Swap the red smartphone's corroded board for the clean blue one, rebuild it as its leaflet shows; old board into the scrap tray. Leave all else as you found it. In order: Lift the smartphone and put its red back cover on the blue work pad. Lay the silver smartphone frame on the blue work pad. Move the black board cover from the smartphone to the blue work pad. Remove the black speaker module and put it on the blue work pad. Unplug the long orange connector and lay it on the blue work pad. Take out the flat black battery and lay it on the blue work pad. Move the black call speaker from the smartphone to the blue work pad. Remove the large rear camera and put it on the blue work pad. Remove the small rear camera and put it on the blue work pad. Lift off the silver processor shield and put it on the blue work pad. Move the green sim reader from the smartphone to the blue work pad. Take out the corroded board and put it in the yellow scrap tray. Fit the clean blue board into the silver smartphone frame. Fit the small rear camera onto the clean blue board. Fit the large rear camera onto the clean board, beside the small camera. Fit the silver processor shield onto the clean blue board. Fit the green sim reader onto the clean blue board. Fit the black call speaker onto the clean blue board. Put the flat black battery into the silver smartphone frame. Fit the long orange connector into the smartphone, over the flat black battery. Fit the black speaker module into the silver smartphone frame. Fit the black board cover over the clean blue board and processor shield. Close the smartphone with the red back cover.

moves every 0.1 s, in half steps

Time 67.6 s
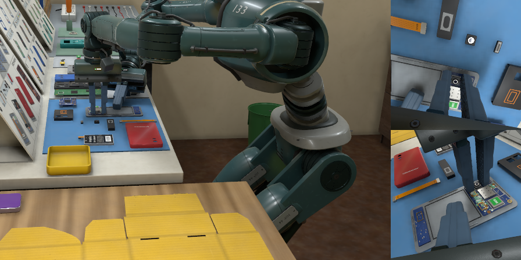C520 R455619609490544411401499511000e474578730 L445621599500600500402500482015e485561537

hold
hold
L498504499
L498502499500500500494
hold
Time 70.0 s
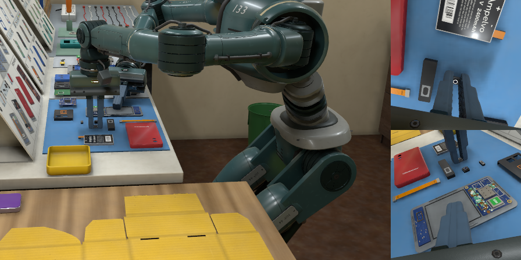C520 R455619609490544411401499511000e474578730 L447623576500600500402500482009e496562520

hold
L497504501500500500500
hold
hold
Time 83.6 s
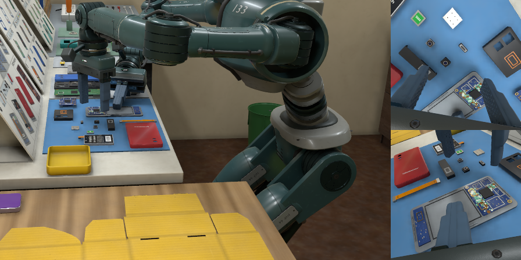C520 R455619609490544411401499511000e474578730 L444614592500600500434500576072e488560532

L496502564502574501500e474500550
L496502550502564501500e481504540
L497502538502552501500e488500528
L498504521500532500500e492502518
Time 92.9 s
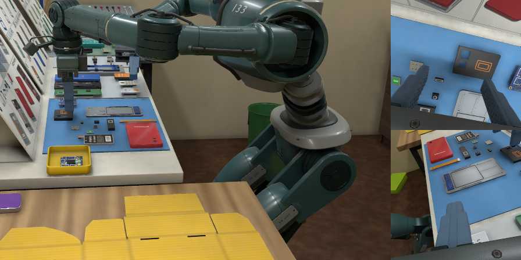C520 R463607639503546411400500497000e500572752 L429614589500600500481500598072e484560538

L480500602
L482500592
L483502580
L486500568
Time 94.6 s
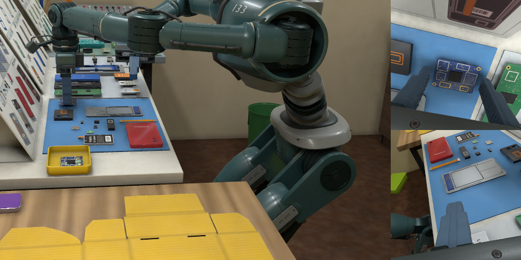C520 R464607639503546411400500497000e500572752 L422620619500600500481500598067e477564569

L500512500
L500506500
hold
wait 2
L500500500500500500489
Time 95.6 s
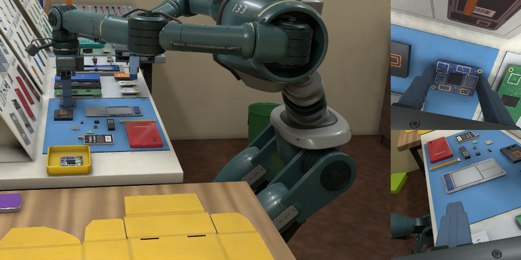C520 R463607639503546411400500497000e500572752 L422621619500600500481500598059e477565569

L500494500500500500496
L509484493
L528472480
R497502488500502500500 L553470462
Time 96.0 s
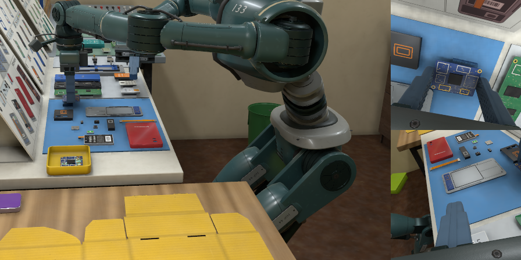C520 R463607639503546411400500497000e500572752 L426617616500600500481500598059e477563564

R490504467500506500500 L580482445
R485510445500508500500 L585502441
R479516423502510501500 L570522450
R475524413502512501500e414494437 L546526470
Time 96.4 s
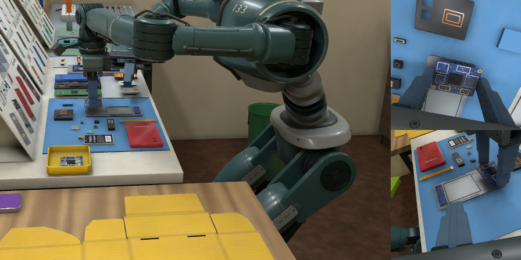C520 R460610626497547412400500503000e489573746 L442618606500600500481500598059e482562544

R474528410500512500500e413480429 L521514487
R479528423500512500500e426480429 L505502498
R482528440502510501500e447494442
R489522460500506500500e469510460
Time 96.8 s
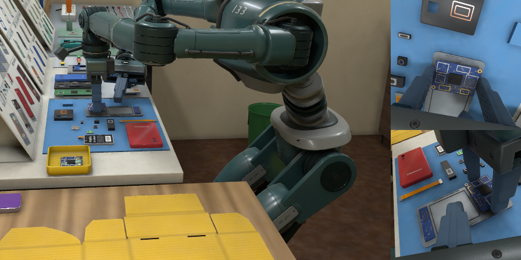C520 R455616611491547412401500511000e474571732 L443619605500600500481500598059e483563542

R496520483
R498518499500502500500 L500502500
R499520502
R500522500
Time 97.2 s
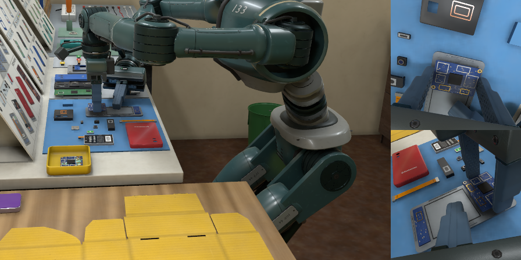C520 R455619610490546412401499512000e472574730 L443619605500600500481500598059e483563542

R502526501
R500530504
hold
hold
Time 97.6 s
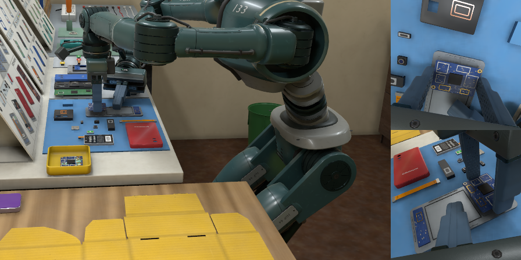C520 R455619609489544411401499511000e473576730 L443619605500600500481500598059e483563542

R500530504
hold
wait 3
L496500498
hold
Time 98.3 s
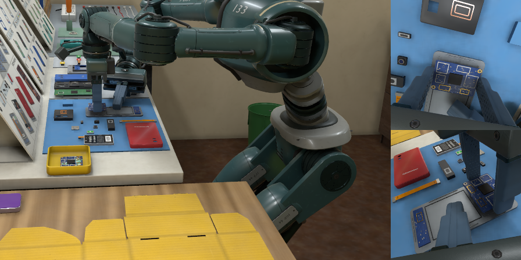C520 R455619609489543411401499511000e473576730 L443619605500600500481500598059e483563542

hold
hold
L496508500
L496512500
L497512501
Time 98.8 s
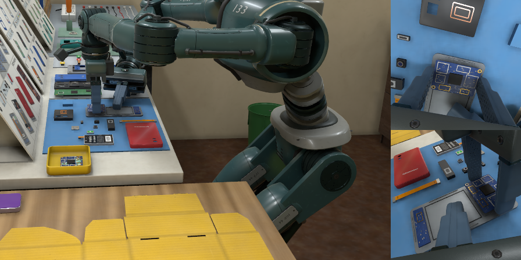C520 R455619609489543411401499511000e473576730 L443620605500600500481500598059e483563542

L498510499
L498510499
L498508499
L498508499
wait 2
L497508501
hold
L496508500
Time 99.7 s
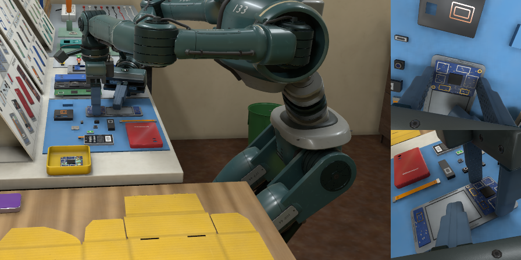C520 R455619609489544411401499511000e473576730 L443621605500600500481500598059e483564542

L497508497
L499508497
L503508499
L502506501
L501508503
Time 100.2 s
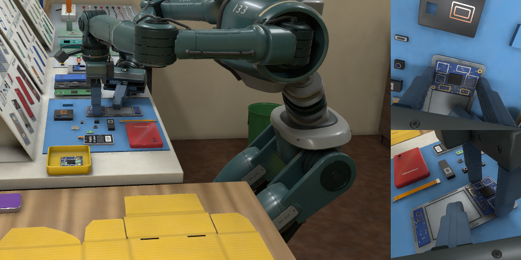C520 R455619609489543411401499511000e473576730 L443621605500600500481500598059e483564542

L499508502
L498508499
hold
L496506498500500500500
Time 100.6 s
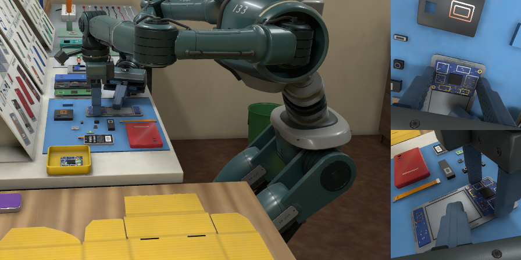C520 R455619609489544411401499511000e473576730 L443622605500600500482500598059e483564542

L496506498
hold
L496504498500500500510
L496504498500500500506
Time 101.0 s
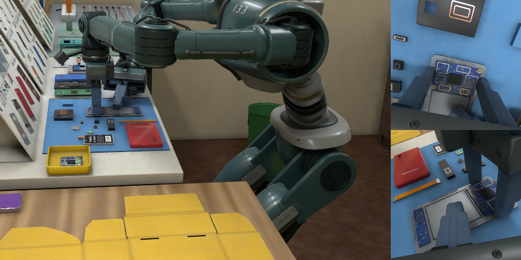C520 R455619609489544411401499511000e473576730 L443622605500600500482500598060e483564542

hold
hold
hold
L499500502
L499498502
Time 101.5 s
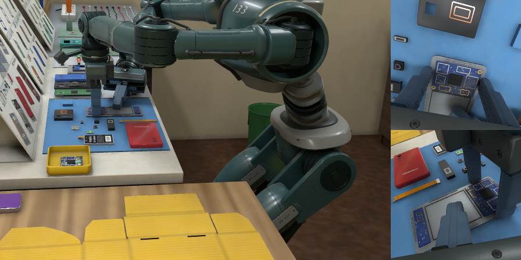C520 R455619609489544411401499511000e473576730 L443622605500600500482500598065e483564542

L498492499
L499486497500496500500
L499480493500478500500
L499478487500458500461
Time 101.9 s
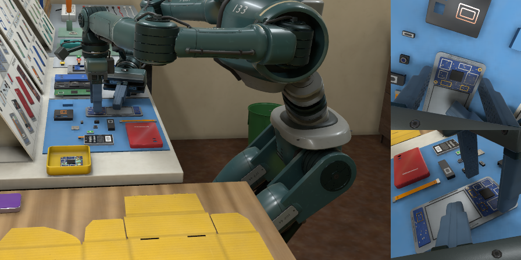C520 R455619609489544411401499511000e473576730 L443618604500600500471500596065e483563541

L501482472500442500500e512478477
L504486460501432498500e516482468
L506490446501422498500
L506494437498416499500
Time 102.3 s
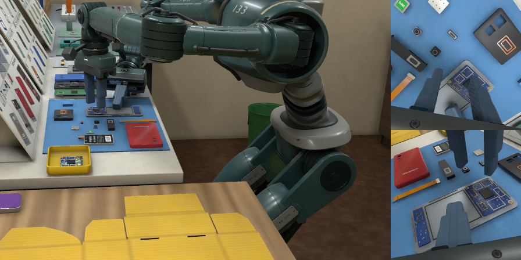C520 R455619609489544411401499511000e473576730 L444615594500600501427499568032e486559534

L506498435498414499500
L506498437498412499500
L505502443501418498500
L504502450501426498500
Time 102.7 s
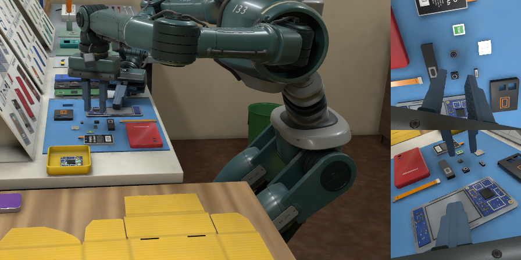C520 R455619609489544411401499511000e473576730 L446615583500600500402500520026e492559525

L502504460500438500500
L503502468498448499500
L501502483498468499500
hold
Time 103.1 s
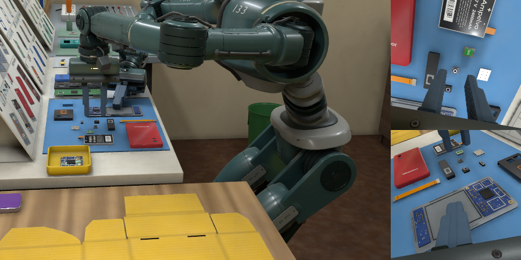C520 R455619609489544411401499511000e473576730 L447615576500600500402500482026e496559521

hold
hold
L498518499501502498488
L498534499
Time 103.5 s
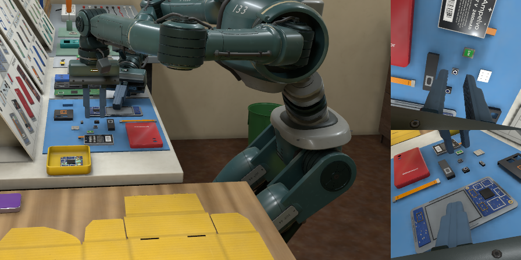C520 R455619609489544411401499511000e473576730 L447616576500600500402500482023e496559521

L498538499
L497528501
L498518499
L498512499
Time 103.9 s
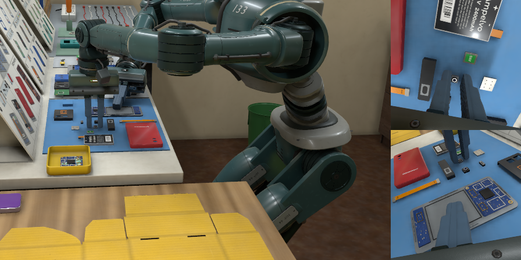C520 R455619609489544411401499511000e473576730 L447622576500600500402500483014e495562521

hold
hold
hold
L498500499500500500494
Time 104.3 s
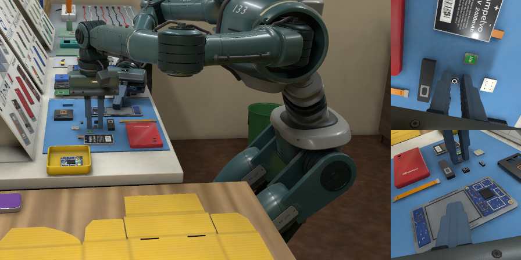C520 R455619609489544411401499511000e473576730 L447622576500600500402500483013e495562521

hold
hold
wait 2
L500496500
L499488506
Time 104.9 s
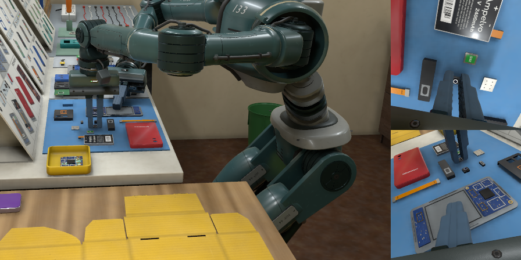C520 R455619609489544411401499511000e473576730 L447622576500600500402500483009e496562520

L497476516e493480510
L494472534
L492474558
L494486574
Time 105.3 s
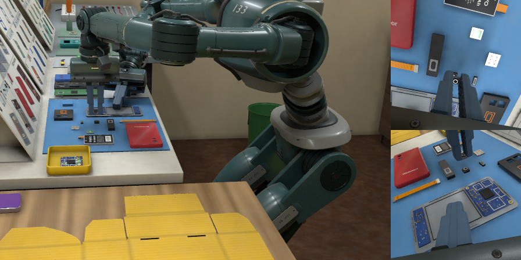C520 R455619609489544411401499511000e473576730 L446616584500600500402500483009e492559525

L494498578
L494510569
L495520552
L496522529
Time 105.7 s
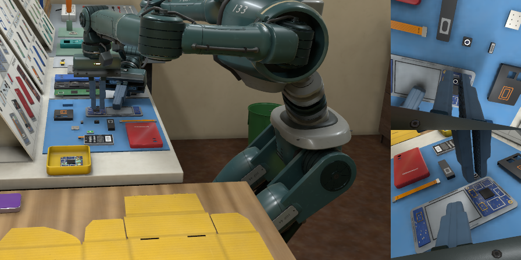C520 R455619609489544411401499511000e473576730 L445618599500600500402500483009e486559536

L497514512
hold
hold
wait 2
L501506498492498488500
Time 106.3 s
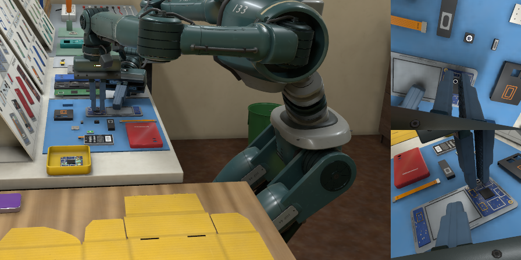C520 R455619609489544411401499511000e473576730 L445619599501600499402501482009e485560537

L504510495487500479500
L503512499489500484500
L500510500
L495506502
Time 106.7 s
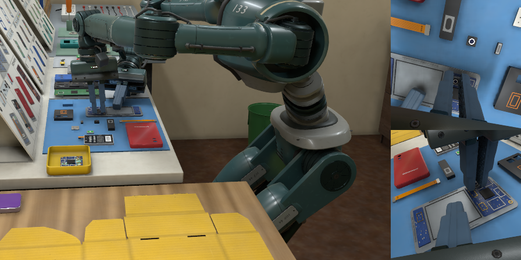C520 R455619609489544411401499511000e473576730 L446621599510599493402509481009e483560542

L489506504502500501500
L491506505509500510500
L496506500514500519500
L498504499511500516500
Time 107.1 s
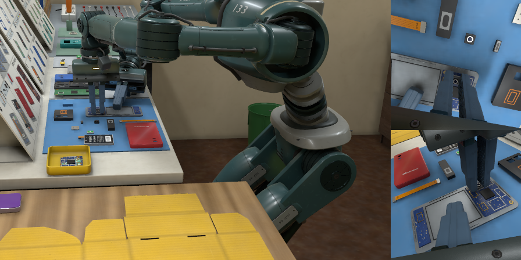C520 R455619609489544411401499511000e473576730 L445621599503600498402503482009e484561539

hold
L500502500501500503500
hold
hold
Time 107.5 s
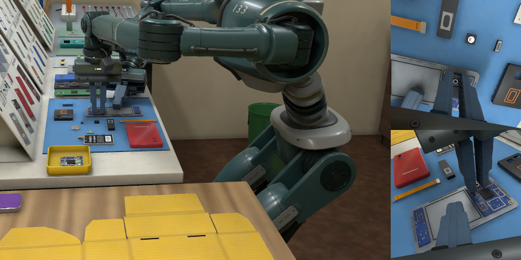C520 R455619609489544411401499511000e473576730 L445621600500600500402500482009e485561537

hold
hold
L496504498
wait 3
L498504499501500498504
hold
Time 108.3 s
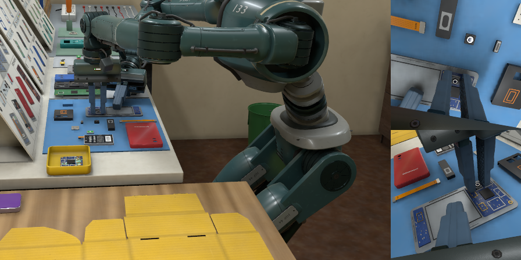C520 R455619609489544411401499511000e473576730 L445621599500600500402500482013e485561537

hold
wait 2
L498500499
L498494499
L498488499
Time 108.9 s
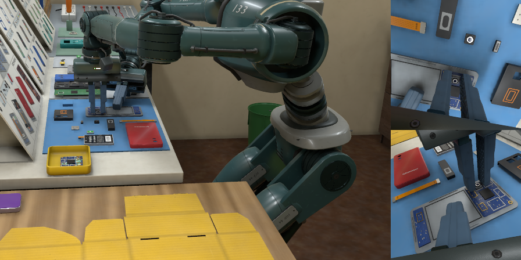C520 R455619609489544411401499511000e473576730 L445620599500600500402500482013e485561537

L498486499500512500500
L499486497500532500500
L499486493500550500515
L497486486500564500500
